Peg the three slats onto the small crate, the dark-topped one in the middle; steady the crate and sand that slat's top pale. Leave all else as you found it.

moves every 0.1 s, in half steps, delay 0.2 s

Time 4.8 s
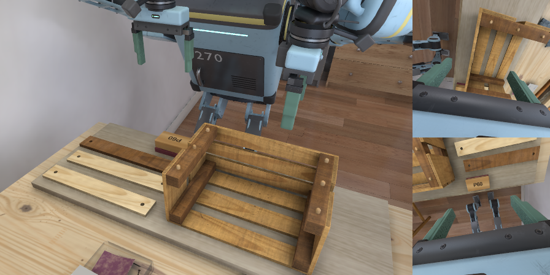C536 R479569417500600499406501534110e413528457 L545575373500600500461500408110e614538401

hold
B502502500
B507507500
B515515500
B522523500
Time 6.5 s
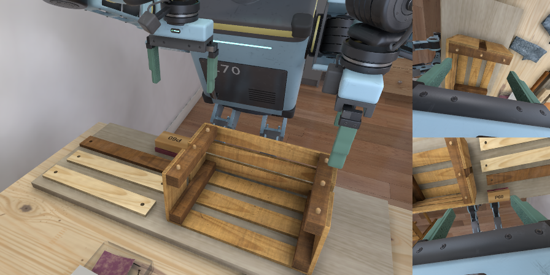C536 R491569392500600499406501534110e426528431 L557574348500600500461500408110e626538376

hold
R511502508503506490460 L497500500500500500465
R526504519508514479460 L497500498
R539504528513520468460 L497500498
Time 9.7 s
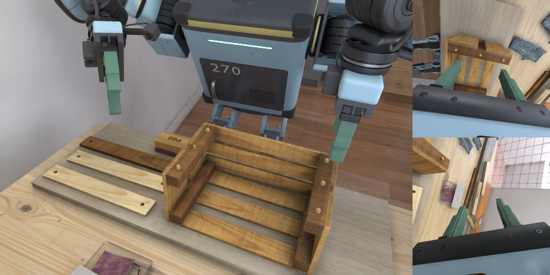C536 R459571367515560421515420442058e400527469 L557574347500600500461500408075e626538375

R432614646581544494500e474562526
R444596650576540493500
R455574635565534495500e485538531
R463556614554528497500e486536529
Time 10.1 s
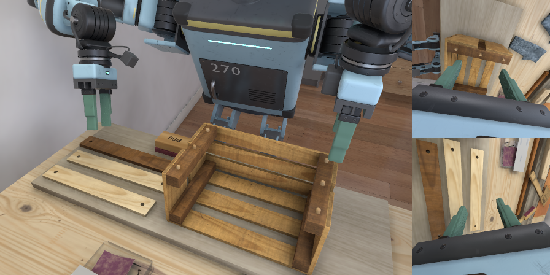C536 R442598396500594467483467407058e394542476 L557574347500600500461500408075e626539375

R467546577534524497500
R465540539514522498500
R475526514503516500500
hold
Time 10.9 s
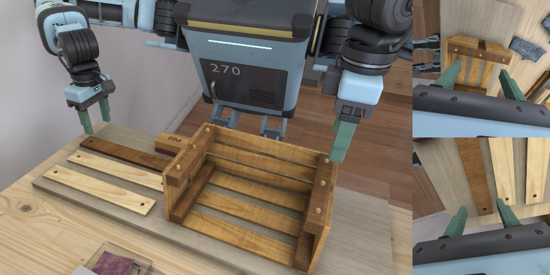C536 R431613418500600500459500409058e391550484 L557574347500600500461500408075e626538375

R500524500
R500540500
R500554500
R502556501
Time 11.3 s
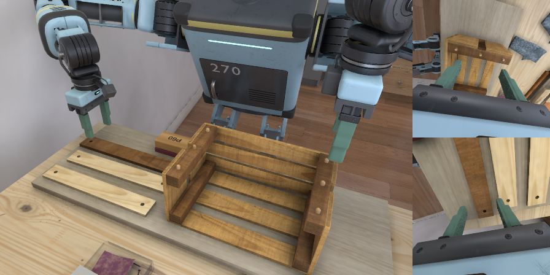C536 R431618418500600500459500409058e391552483 L557574347500600500461500408075e625538375

R502552501
R500540500e501508491
R500528500e501502491
R500514500
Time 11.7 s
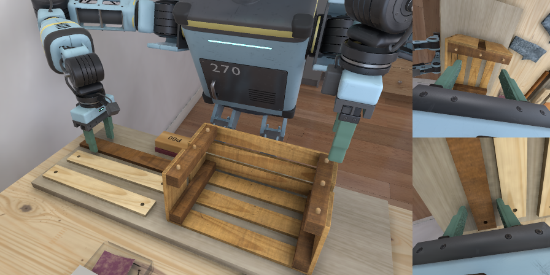C536 R431629418500600500459500409058e391555481 L557574347500600500461500408075e625538375

hold
R500502500500500500460
R500502500500500500460
R500502503503500500460
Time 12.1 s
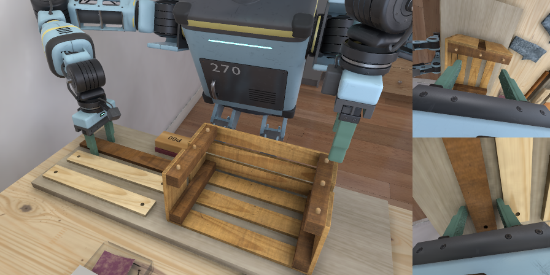C536 R431631418500600499459499409052e391555481 L557574347500600500461500408075e625538375

R500502503503500500490
R500502503501500498490
R500502503500500500490
hold
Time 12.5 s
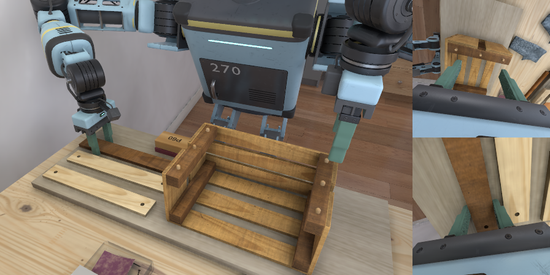C536 R431631417500600500459500409044e391555481 L557574347500600500461500408075e626538375

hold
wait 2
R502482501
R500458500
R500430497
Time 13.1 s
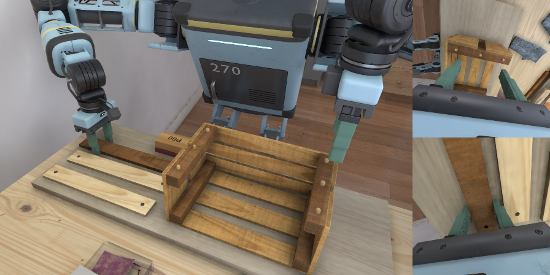C536 R431630418500600500459500409044e391555481 L557574347500600500461500408075e625538375

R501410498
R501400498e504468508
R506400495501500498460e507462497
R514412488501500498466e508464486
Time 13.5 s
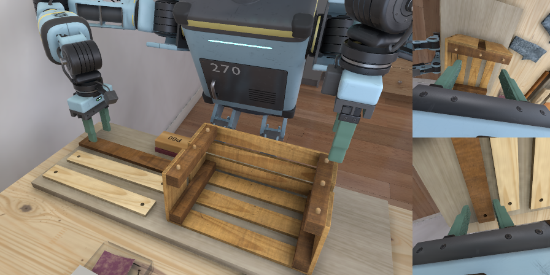C536 R431614418500600500459500409035e391550484 L557574347500600500461500408075e625538375

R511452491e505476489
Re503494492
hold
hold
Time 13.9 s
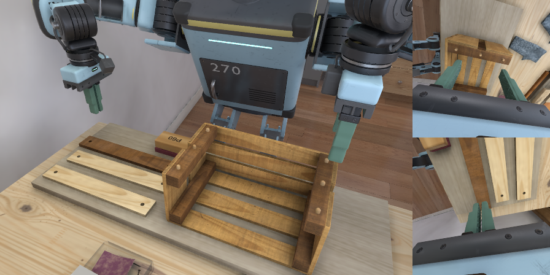C536 R433599416500600500459500409000e392545482 L557575347500600500461500408075e626538375

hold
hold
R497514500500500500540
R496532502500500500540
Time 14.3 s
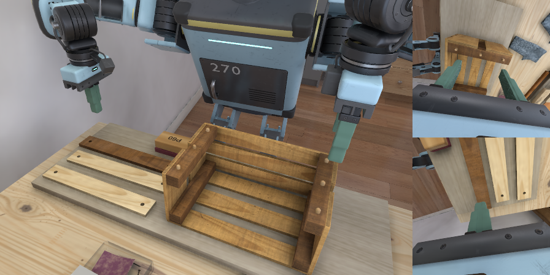C536 R433599416500600500459500409000e392545482 L557574347500600500461500408075e625538375

R492546504500498500540
R489554505499498502540
R493544503499498502528
R496530502
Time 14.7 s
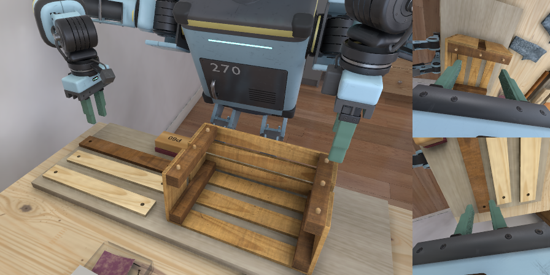C536 R432609417500600500460500408045e391549483 L557574347500600500461500408075e626538375

R497516500500500500500
hold
hold
hold
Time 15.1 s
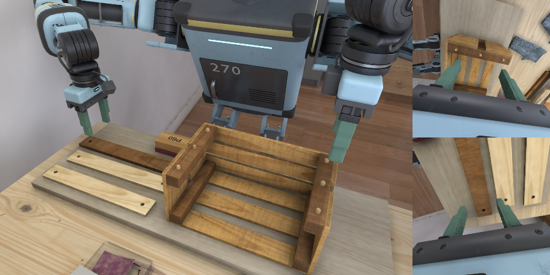C536 R431613417500600500460500408058e391550483 L557574347500600500461500408075e626538375

R500514503
R500530503
R499548504500502500500e500508497
R499556504
R499556502
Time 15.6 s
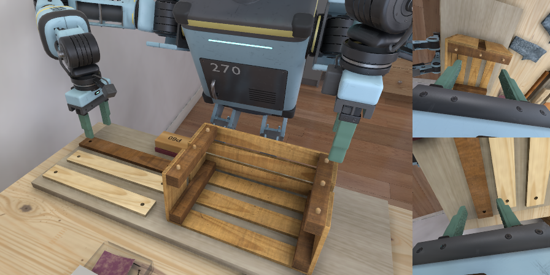C536 R431617417500600500460500408058e391552483 L557574347500600500461500408075e626538375

R500550500
R500538500
R500526500
R500512500
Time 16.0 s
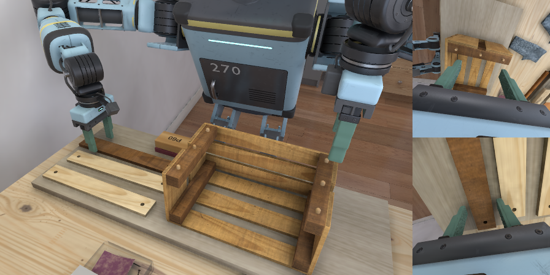C536 R431629418500600500460500408058e391555481 L557574347500600500461500408075e626538375

hold
R499506502501500498460
R500506503501500498460
R500506503503500500460
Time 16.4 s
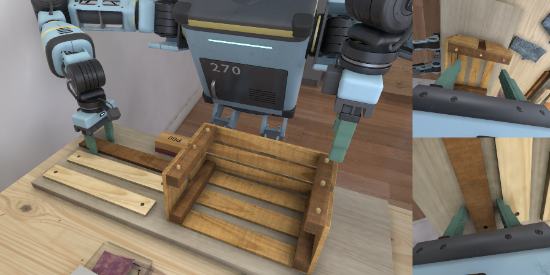C536 R431631418500600499460499409058e391555481 L557574347500600500461500408075e626538375

R500506503503500500490
R500506503503500500490
R500506503503500500490
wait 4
R500490503
R500476503
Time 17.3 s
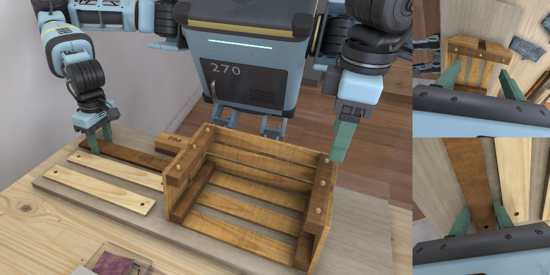C536 R431631417500600499460499408044e391555481 L557574347500600500461500408075e626538375

R501464498
R503462500
R500464500
R500470500
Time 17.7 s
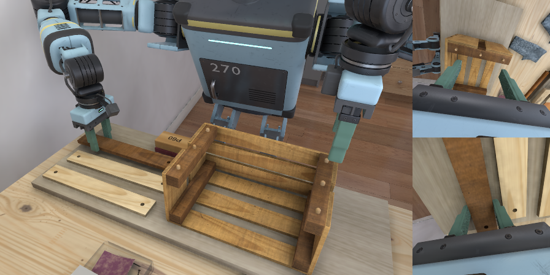C536 R431625418500600501460500408044e391554482 L557574347500600500461500408075e626538375

R500482500
R500494500
hold
hold
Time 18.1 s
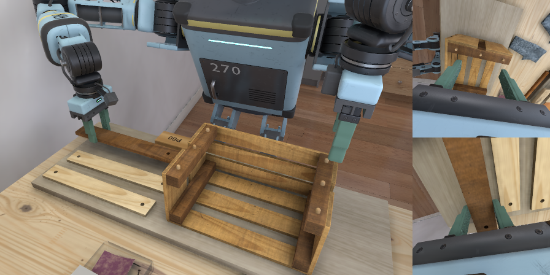C536 R431620418500600501460500408044e391553483 L557574347500600500461500408075e626538375

R500480500498500499500e502488504
R501458498
R506432495
R513414489
R524408480
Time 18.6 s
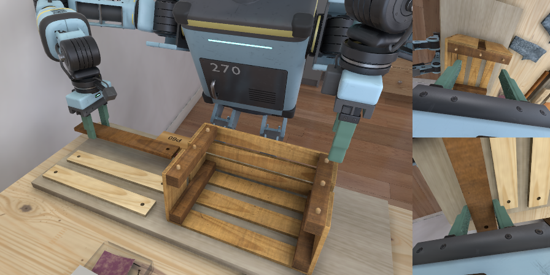C536 R431614418500600500460500408044e391549483 L557574347500600500461500408075e626538375

R537412472e516452457
R551424463
R563436454e526464425
R573456446
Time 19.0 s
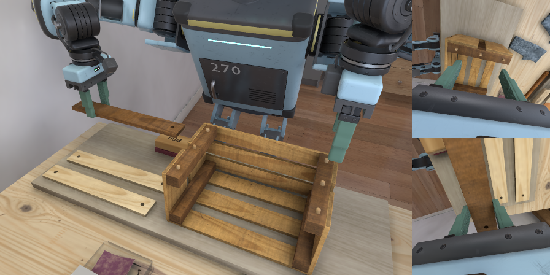C536 R438594413500600500460500408044e394540475 L557574347500600500461500408075e626538375

R578474443
R582486441
R585496440e555474414
R585500440
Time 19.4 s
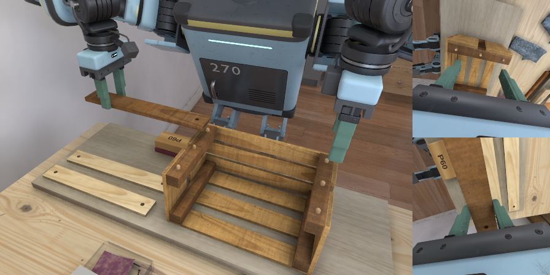C536 R454585401500600500460500408044e403534455 L557574347500600500461500408075e625538375

R583500439
R582504441
R582504441e572490431
R578506446
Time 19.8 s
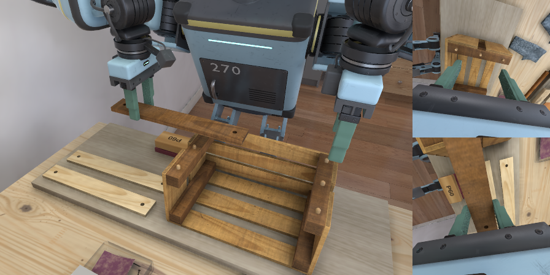C536 R473585388500600500460500408044e417531437 L557574347500600500461500408075e625538375

R577508452
R571512455
R567514462
R562514468499498502500e562502465
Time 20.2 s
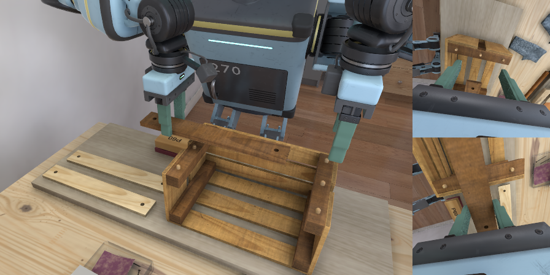C536 R491587377500600501460501408044e433531425 L557574347500600500461500408075e625538375

R557516472e557502472
R545514478498500499500
R530512485
R516504492
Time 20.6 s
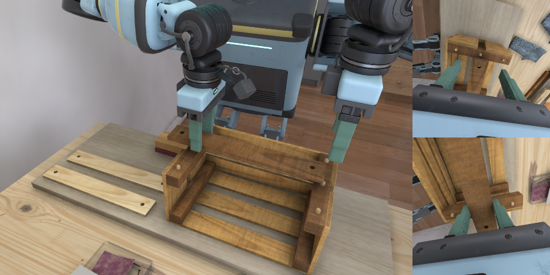C536 R504591370499600500461500408044e445533418 L557574347500600500461500408075e625538375

hold
hold
hold
R501504506
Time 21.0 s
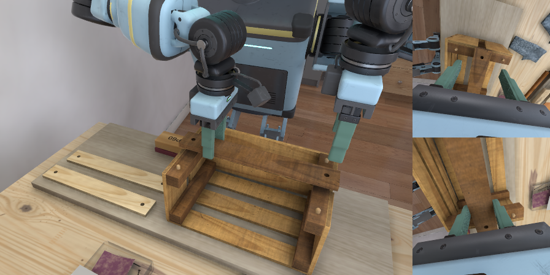C536 R507591369500600500460500408044e447534417 L557574347500600500461500408075e625538375

R502508511500502500500
R501510508
R500512503
R500512500
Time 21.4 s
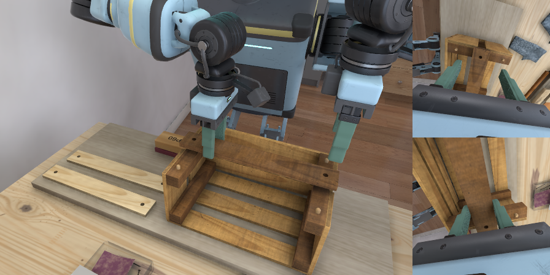C536 R508593370500600500459500409044e446534417 L557574347500600500461500408075e625538375

R500510500
R500510500
R500508500
R500504500
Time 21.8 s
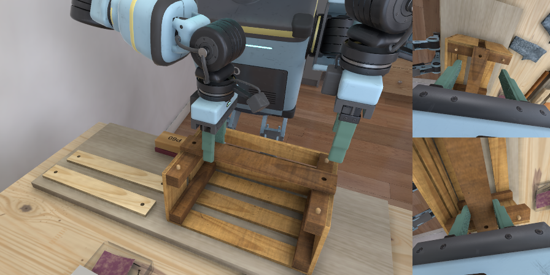C536 R508595370500600500459500409044e446535417 L557574347500600500461500408075e625538375

hold
hold
R499504502500500500514
hold
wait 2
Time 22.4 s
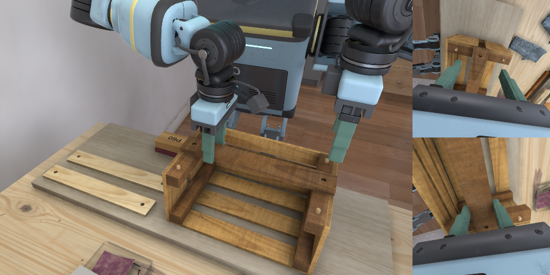C536 R507596370500600500460500409058e446536417 L557574347500600500461500408075e626538375

R500488500
R500470500
R487454505e493472513
R462450515
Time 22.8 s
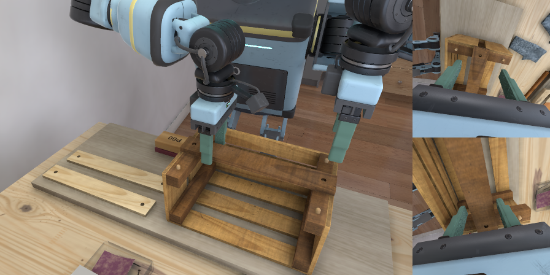C536 R507593370500600500460500409058e446534417 L557574347500600500461500408075e625538375

R438460525
R417484534
R406502538e418500549
R405512540502498501500e420506553
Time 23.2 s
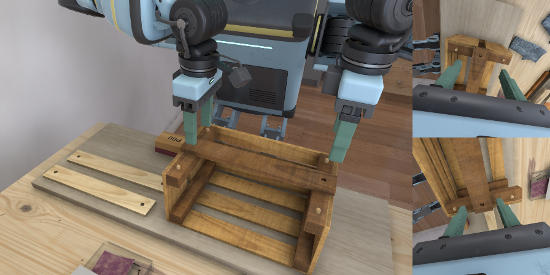C536 R495585375500600499459499409058e434530424 L557574347500600500461500408075e626538375

R406516538e425508557
R406524538
R409530538
R412538537
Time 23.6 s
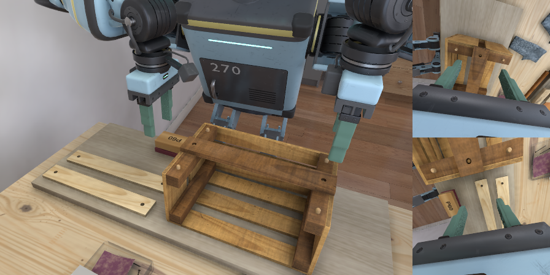C536 R473589383500600499460499408058e417532437 L557574347500600500461500408075e626538375

R413542536e444530561
R413546536501498498500e449528564
R414546534e453532565
R414546534e460534562
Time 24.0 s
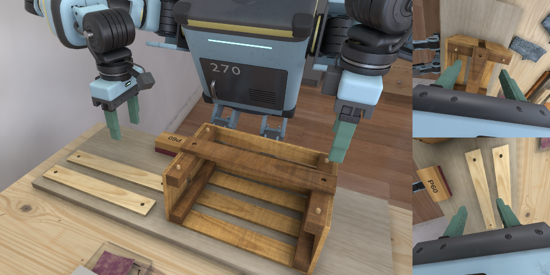C536 R454598391500600500461500408058e404539451 L557574347500600500461500408075e626538375

R418546535e466532562
R422544533e470528562
R434536527
R456524517
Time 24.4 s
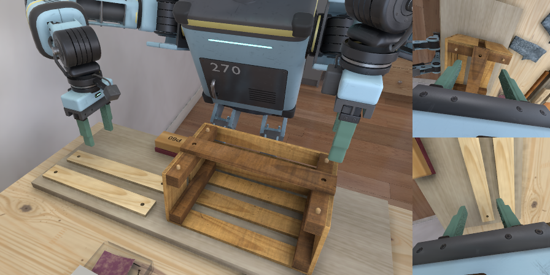C536 R435608399501600500461500408058e396546465 L557574347500600500461500408075e626538375

R474514509
R490506503
hold
hold
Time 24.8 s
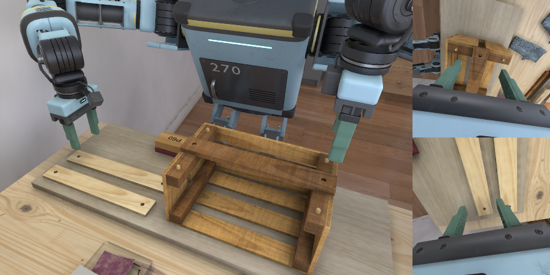C536 R429612401500600500461500408058e394549470 L557574347500600500461500408075e626538375

hold
R500514500
R499530502
R500548503
R500558503
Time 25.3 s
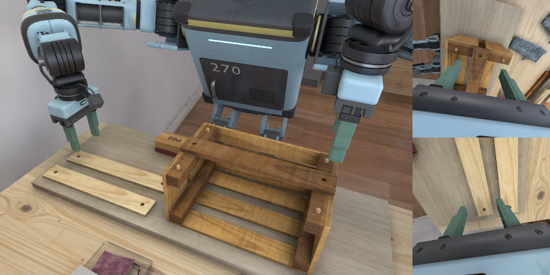C536 R429615401500600500461500408058e394550470 L557574347500600500461500408075e626538375

R502556501e499514492
R500550500
R500538500
R500526500
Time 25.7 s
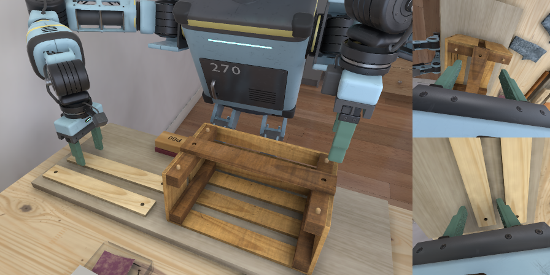C536 R429627401500600500461500408058e394554468 L557574347500600500461500408075e626538375

R500512500
hold
hold
R500500500500500500460
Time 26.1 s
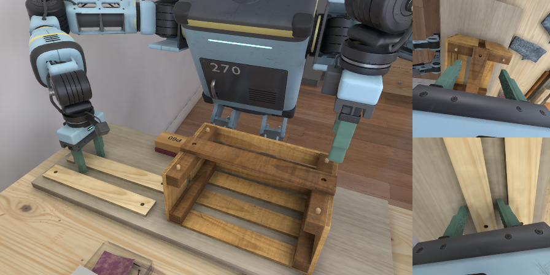C536 R429630401500600500461500408058e394556467 L557574347500600500461500408075e626538375

R500500500500500500460
R500500500500500500460
R500500500500500500490
R500500500500500500490
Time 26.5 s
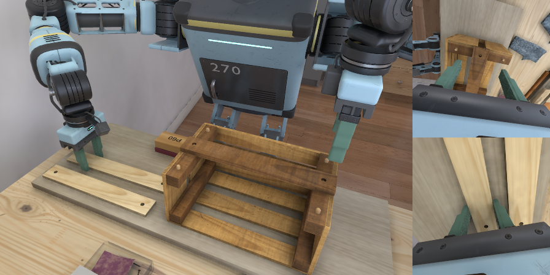C536 R429630401500600500461500408044e394556467 L557574347500600500461500408075e626538375

R500500500500500500490
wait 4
R500480500
R500458500
R500432500
R500414500e501466513
R502400497e503458510
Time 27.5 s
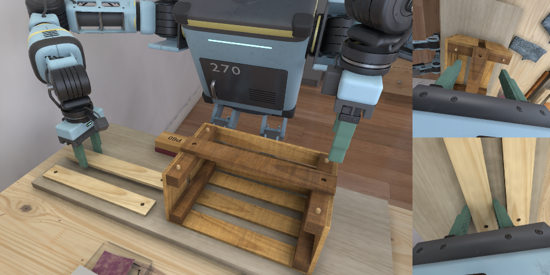C536 R429624401500600500461500408044e393553469 L557574347500600500461500408075e626538375

R507398497e506460502
R520400497e508460496
R533408494
R555422492
